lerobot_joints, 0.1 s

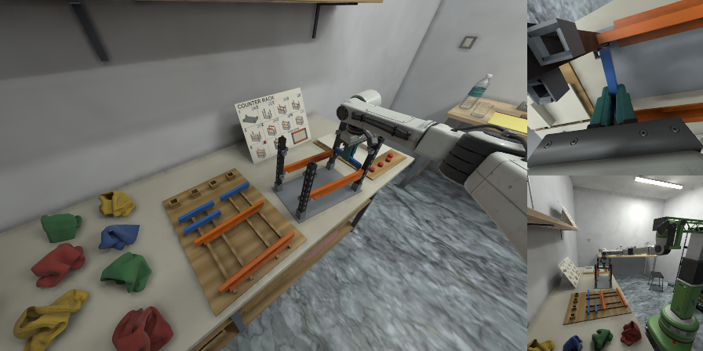R joints 73 77 -88 65 72 -86 4, 778 -501 139, -2 -9 -100, 20 97 -10, 11. Torso joints 488. Base. Head -37 43. Camera 508 145 595, 58 -44 -68, -60 -80 0
{"j1.pos": 73.0, "j2.pos": 77.1, "j3.pos": -88.4, "j4.pos": 65.0, "j5.pos": 72.0, "j6.pos": -86.5, "j7.pos": 4.3, "grip.pos": 12, "t1.pos": 488.2, "forward.pos": 0.0, "left.pos": 0.0, "turn_left.pos": 0.0, "pan.pos": -37.2, "tilt.pos": 43.0}

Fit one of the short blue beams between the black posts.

{"j1.pos": 72.2, "j2.pos": 77.2, "j3.pos": -88.2, "j4.pos": 63.1, "j5.pos": 72.2, "j6.pos": -86.1, "j7.pos": 3.2, "grip.pos": 0, "t1.pos": 488.3, "forward.pos": -0.1, "left.pos": 0.0, "turn_left.pos": 0.0, "pan.pos": -37.3, "tilt.pos": 42.8}
